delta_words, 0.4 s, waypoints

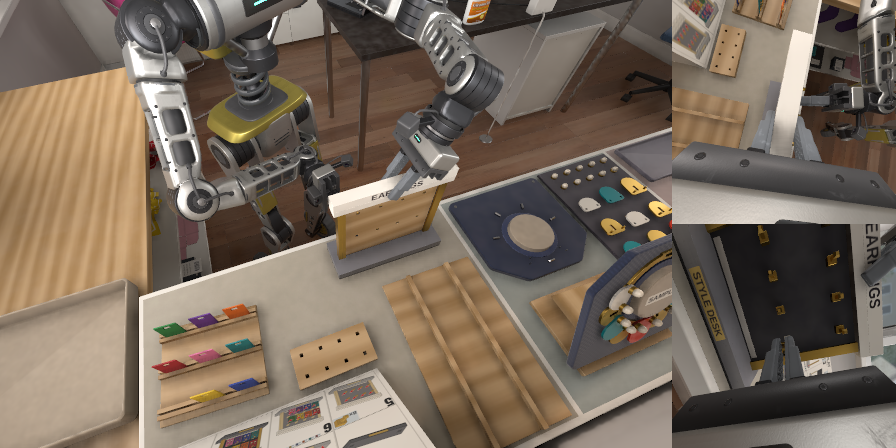R 12 576 400, 52 2 -85, 0 -100 -2, 5. L 89 444 374, -47 86 -17, -34 0 94, 26. Base. Camera 1491, -2 83 55, 100 3 0

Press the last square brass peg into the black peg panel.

R right 3 up 2 near 2 tipnear 1 close 5 L right 1 down 5 tipaway 0 close 26
